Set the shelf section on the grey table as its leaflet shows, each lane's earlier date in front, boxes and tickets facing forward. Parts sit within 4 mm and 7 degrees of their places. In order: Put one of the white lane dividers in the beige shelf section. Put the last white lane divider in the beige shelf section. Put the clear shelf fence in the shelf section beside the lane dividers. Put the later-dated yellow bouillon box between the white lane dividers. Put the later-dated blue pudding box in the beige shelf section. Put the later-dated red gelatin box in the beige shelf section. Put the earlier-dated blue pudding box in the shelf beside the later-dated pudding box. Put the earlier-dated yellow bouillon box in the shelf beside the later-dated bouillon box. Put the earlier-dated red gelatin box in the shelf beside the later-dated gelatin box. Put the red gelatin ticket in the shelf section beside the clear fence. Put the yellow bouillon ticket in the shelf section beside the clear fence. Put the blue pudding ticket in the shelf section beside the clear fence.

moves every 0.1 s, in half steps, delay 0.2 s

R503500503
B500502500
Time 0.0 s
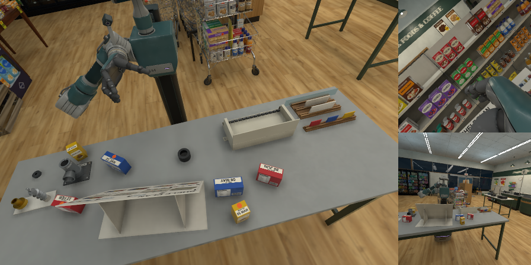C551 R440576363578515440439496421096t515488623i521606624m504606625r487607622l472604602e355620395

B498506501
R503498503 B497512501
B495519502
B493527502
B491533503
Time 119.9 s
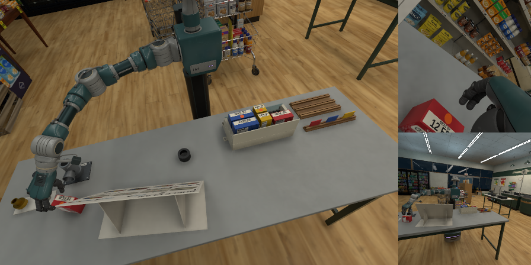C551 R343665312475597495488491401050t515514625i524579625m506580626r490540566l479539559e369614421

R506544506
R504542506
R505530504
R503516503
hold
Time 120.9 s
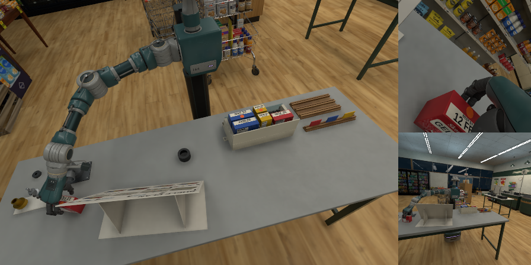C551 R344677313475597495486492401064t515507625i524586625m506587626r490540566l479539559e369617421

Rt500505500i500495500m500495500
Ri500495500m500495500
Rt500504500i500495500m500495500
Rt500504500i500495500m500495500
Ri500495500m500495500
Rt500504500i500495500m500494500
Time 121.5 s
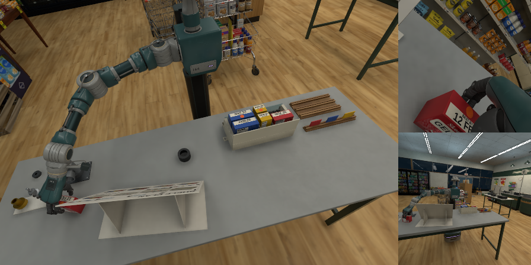C551 R344677313475597495486492401053t515512625i524580625m506581626r490540566l479539559e369617421

Rt500504500i500495500m500494500
Rt500504500i500495500m500494500
R503498503t500504500i500495500m500494500
Rt500503499i500499500m500498499
Rt500511498i499497499m500496498r500501498l500500499
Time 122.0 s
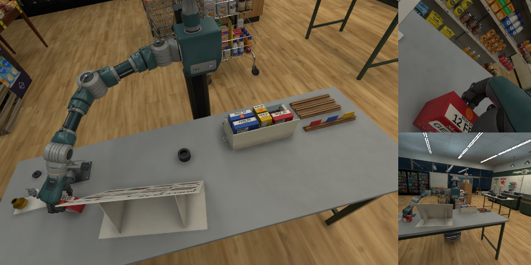C551 R344677313475597495486491401042t515516625i524573625m506573626r490540566l479539559e369617421

Rt501518497i499494499m500493497r500500497l501500497
Rt501519496i499492498m500491497
Rt501519496i499490498m499490497r500500497
Rt501519496m499489497r500500497l501500498
R503488503l500500498
R503474503r500500497l500500498
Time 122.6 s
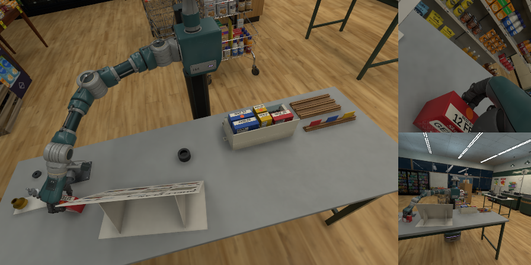C551 R344677313475597495486492401038t515519624i524573625m506573625r490540563l479539556e369617421

R503452503l500500498
R504430506
R516406509503498499500r500501498l500501498
R532386517509498499500
R557382527516496497500
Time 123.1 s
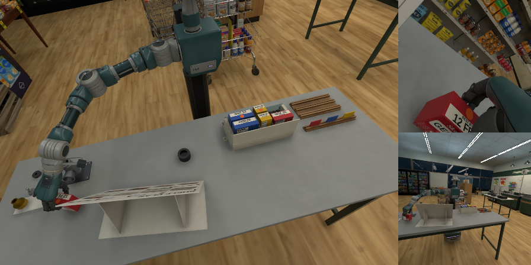C551 R344669313475597495486491401038t515519624i523572625m506572625r491540559l479539553e369615422

R579394536527498496500r499501498l500501499
R599418546527496496500e506474494
R615440554517494499500e494482511
R620458566498488499500r500502499l500501499e478496543
R618472570481484500500
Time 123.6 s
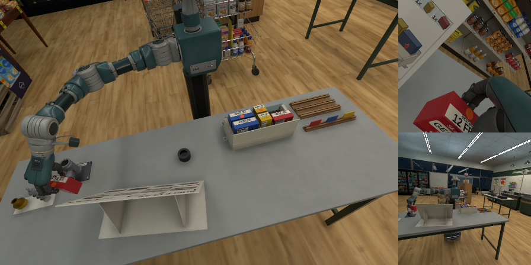C551 R358644321477597508489506401038t515519624i523572625m506572625r490541557l478541551e368609422

R618482571471482499500
R620488570469484498500
R620494566475486498500
R608498558485490500500
R581506543
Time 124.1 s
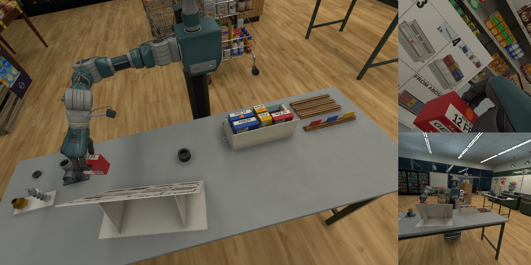C551 R387637337476597491501490400038t515519624i523572625m506572625r490543556l478542550e362610437

R549514524
R522514511501498498500
R506508506
hold
hold
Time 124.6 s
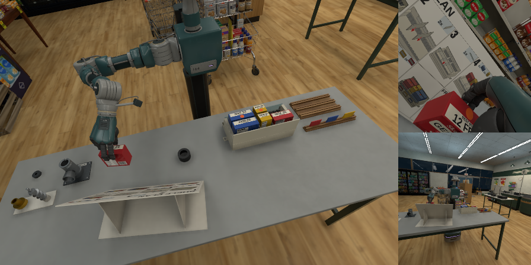C551 R403638345476596483505484401038t515519624i523572625m506572625r490543556l478542550e361611440

R504498501
hold
hold
R501498503
hold
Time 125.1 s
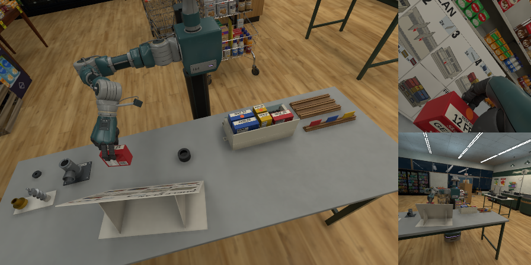C551 R404639345477596483506484401038t515519624i523572625m506572625r490543556l478542550e361611440

hold
R501498503 B499502500
B497507500
B493515500
B489524500
B485533499
B482541499
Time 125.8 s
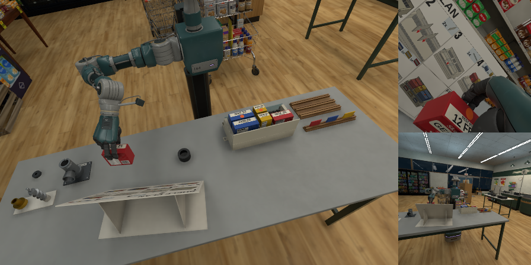C551 R406639347477596483505484401038t515519624i523572625m506572625r490543556l478542550e363611442

B479547499
B477553499
B475558499
B473562499
B471566499
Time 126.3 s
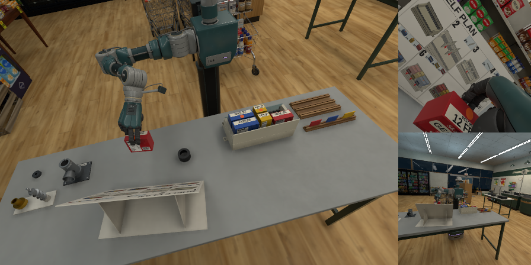C551 R426639362477596483505484401038t515519624i523572625m506572625r490543556l478542550e381611456

R501498503 B470568499
B469570499
B469570499
B469569498
B470567498
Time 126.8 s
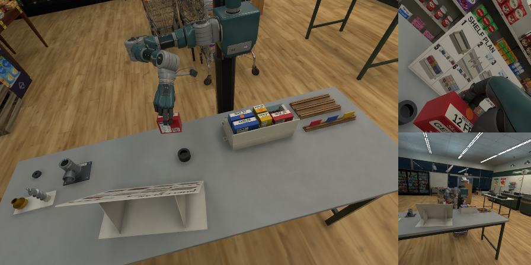C551 R455639384477596483505484401038t515519624i523572625m506572625r490543556l478542550e409611477

B472564499
B474561499
Rt500519496m500490497 B476556499
B478550499
B480543500
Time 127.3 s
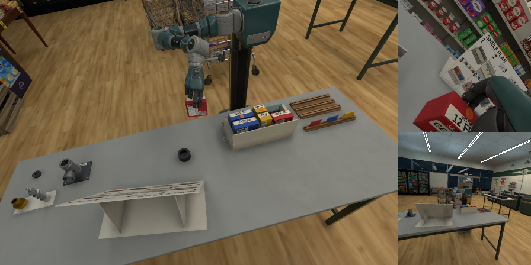C551 R483639406476596483504484401038t515519624i523572625m506572625r490543556l478542550e438611499

B483536499
B487528499
B491520499
B495512500
hold
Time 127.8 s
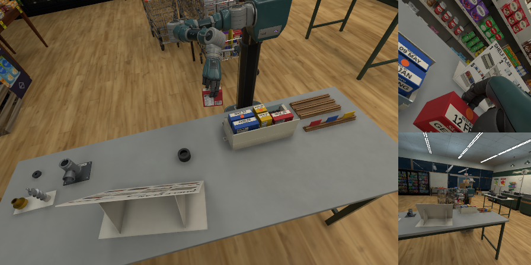C551 R499639419476596483504484401038t515519624i523572625m506572625r490543556l478542550e457611514

hold
hold
hold
hold
hold
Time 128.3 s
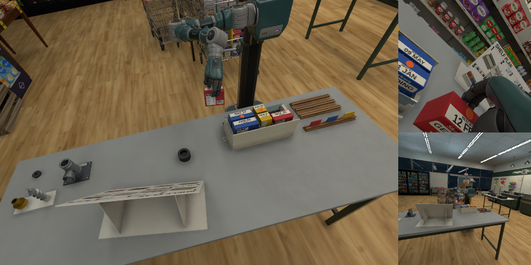C551 R500639419477596483504484401038t515519624i523572625m506572625r490543556l478542550e459611516

hold
hold
R518490502
R540484498
R580482494498496499500
R608486491497492501500
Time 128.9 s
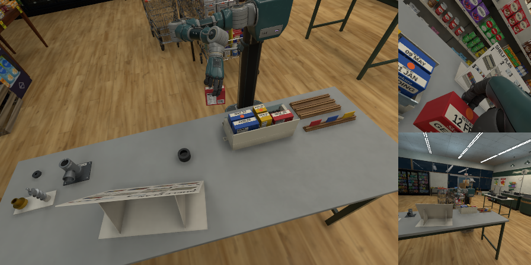C551 R503638420477596483504484401038t515519624i523572625m506572625r490543556l478542550e459611515

R629490491496488501500
R635494491496486501500
R637496492494486500500e554488410
R638496490494486500500e560486410
R640498490494486500500e571490409
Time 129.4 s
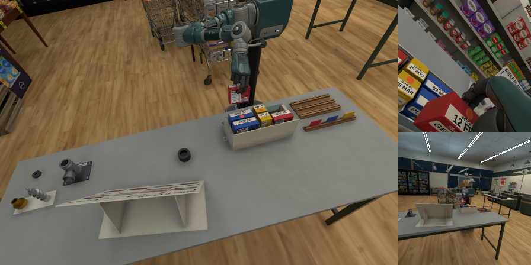C551 R531636417478595478512481403038t515519624i523572625m506572625r490543556l478542550e467609497

R635504491496486499500e575492417
R621508491496490499500
R599508494496494499500
R566512498498496499500
R534516500
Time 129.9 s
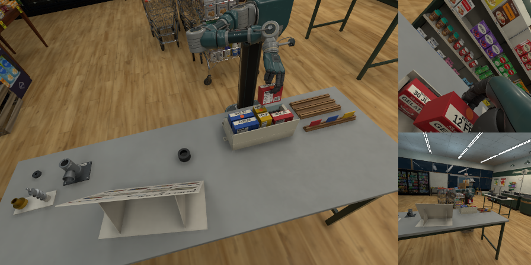C551 R563636413481594472522477405038t515519624i523572625m506572625r490543556l478542550e485606475

hold
R501504503
hold
hold
hold
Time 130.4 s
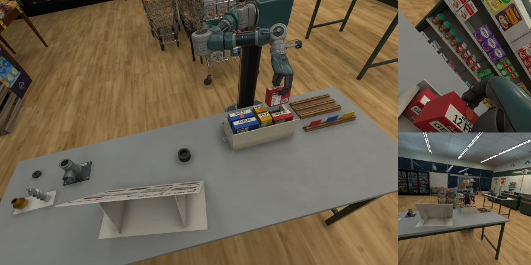C551 R569639413481594472523476406038t515519624i523572625m506572625r490543556l478542550e492607469

R506500506494500498500
R511504510490502499500
R510508509t502519496
R504512506
R501532503
R501554503
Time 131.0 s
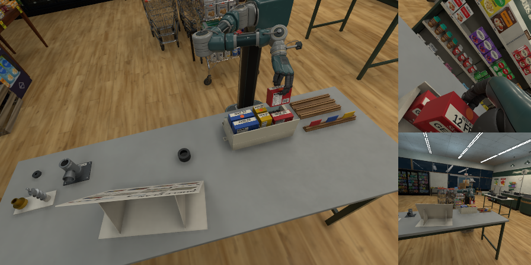C551 R571640414482593468522472407038t515519624i523572625m506572625r490543556l478542550e492608469

R501570503
R501574503e499528502
R501572503
R501564503
R501548503
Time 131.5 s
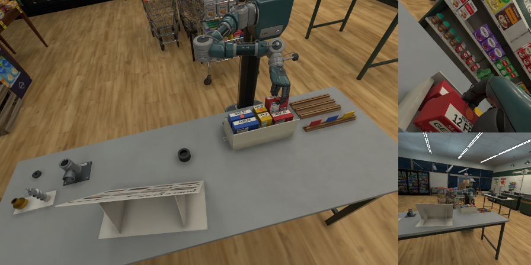C551 R570655413482593468522472407038t515519624i523572625m506572625r490543556l478542550e492614469

R501526503
R501510503
hold
hold
R501502503t501514498i500493499m500493499
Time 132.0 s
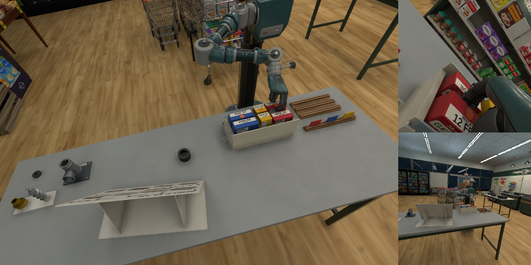C551 R571663413482593467522472407038t515519624i523572625m506572625r490543556l478542550e492619469

R501500503t500505500i500498500m500497500
Rt500499500i500501500m500501500
R501498503t500499500i500501500
Rt500498500i500502500m500502500
R501496503t500498500i500502500m500502500
R501486503t500496500i500505500m500506500r500499501l500499501
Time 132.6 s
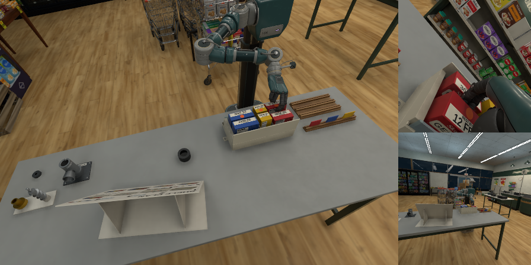C551 R571663413482593468522472407042t515517624i524574625m506574626r490543556l478542550e492619469

R503474503t500497500m500505499r500499502l501497503
R513458500t500499500r500498506l500499504
R527450496498500499500r500499504l501498504e522476484
R557448487496502501500r500497504l501499505e551478466
R586454481494506500500r500498504l501499504e583480451
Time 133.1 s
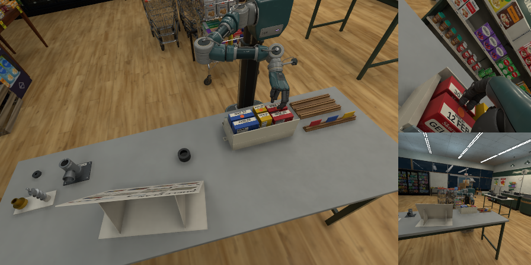C551 R572658413482593468522472407050t515514624i524579625m506580625r490541560l478540554e493617469

R600464477494506500500l500500503
R593476479493506502500
R563492487r500501501l500500501
R537502495r500501501l500500501
R513506500r500501501
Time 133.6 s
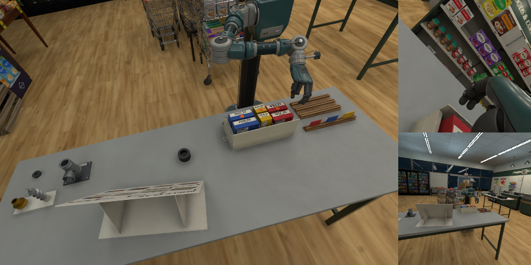C551 R592649408480591464519468407050t515514624i524579625m506580625r490539564l478539558e512613459

Rr500501501
hold
R503500503r500500501
hold
Rt500499500i500502500m500499500
Rt500494501i498508501m499490497
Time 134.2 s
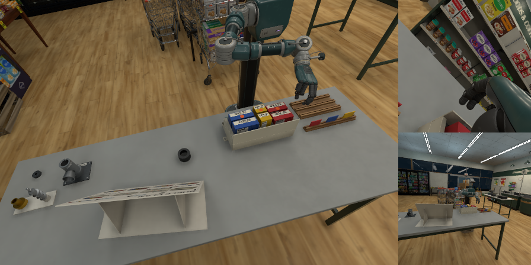C551 R594650407480591464518467407050t515514624i524579625m506580625r490540566l478539559e516614457

Rt500484501i495515501m499471479
Rt500480500i494521499m500466460
Rt500480497i494518497m500477460
Rt500488497m501492474
Ri497505498m501497490
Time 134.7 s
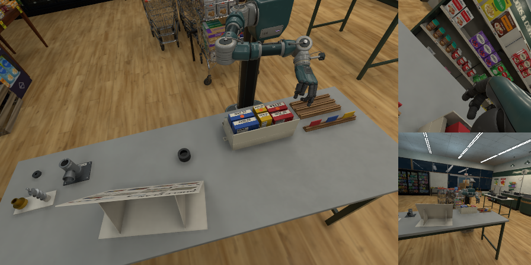C551 R595650407480591464518467407058t515500626i520595626m505552605r490540566l478539559e516614457

Rm500499494
Rt500499500m500500495
hold
hold
hold
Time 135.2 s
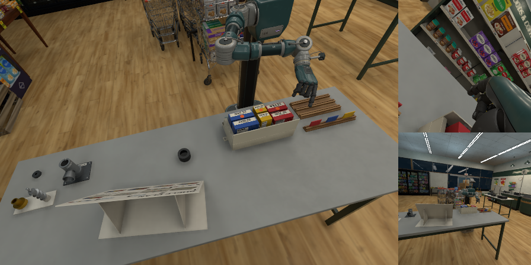C551 R595650407480591464518467407071t515488623i515606623m506543576r490540566l478539559e516614457

hold
R517510499500502500500t500510501i500488502
R536524493t500516501i500482502
R570548485496504501500t500516501i500483502e573520483
R591566479493506502500t500513500i500487500
R597574481493506502500t500513500i500488500
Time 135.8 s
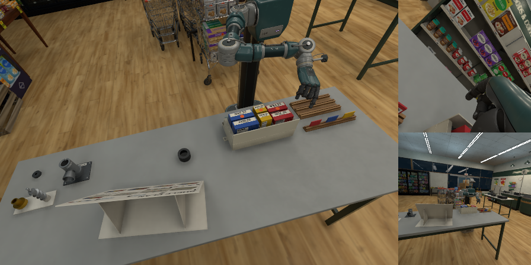C551 R599653406480591464517467407053t515499624i515592625m506544574r490540566l478539559e520615456

R583570485494506500500t500514500i500489500
R554552490t500512500i500488500
R529534495t500510500i500488500
R509516499t500508500i500488500
Rt500508500i500489500
